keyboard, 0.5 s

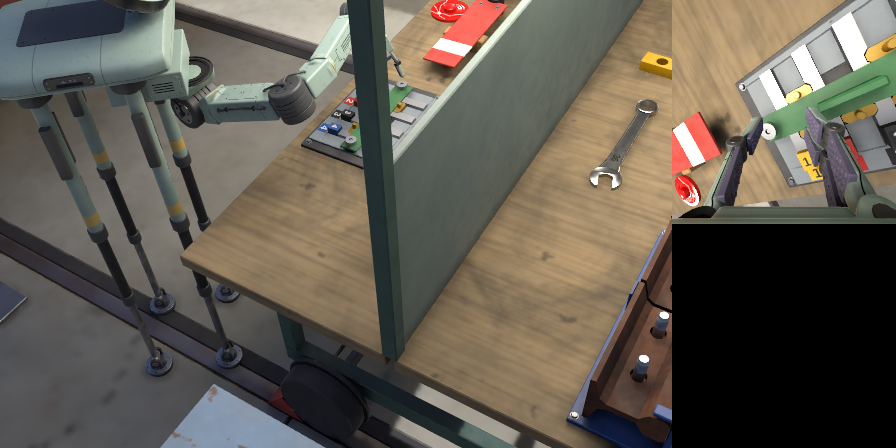R 24 1391 1880, 34 94 4, -84 33 -44, 52. Base. Camera 1507, -7 73 68, 100 10 0

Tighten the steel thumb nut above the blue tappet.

> a70 r2 s104 k10 q26 l5
